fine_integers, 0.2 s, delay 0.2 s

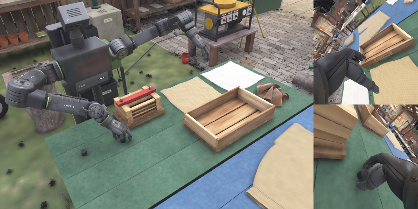R 506 -49 19, 0 0 -100, 71 71 0, 48, tips 12 9 105, 20 69 106, 5 70 105, -8 34 56, -18 33 50. L 477 455 251, 0 -1 -100, -98 -21 0, 81, tips 13 10 103, 18 -89 104, 3 -90 105, -11 -90 102, -24 -88 86. Base. Camera 1329 -386 858, -67 44 -60, 59 80 -6
50645,-4910,1914,-12036,-29002,25,4809,1246,889,10451,1989,6945,10555,510,6973,10526,-836,3415,5570,-1830,3330,5001,47716,45508,25071,24374,-19722,81,8060,1267,1035,10330,1773,-8906,10425,334,-8956,10524,-1053,-9011,10210,-2366,-8790,8572,0,0,0

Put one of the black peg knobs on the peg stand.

50659,-4925,1912,-12046,-28998,22,2290,1250,2311,10455,1990,5624,10558,509,5616,10530,-840,3442,5569,-1796,3353,5015,47716,45486,25081,24367,-19717,78,8060,1267,1035,10330,1773,-8906,10425,334,-8956,10524,-1053,-9011,10210,-2366,-8790,8572,25,12,0
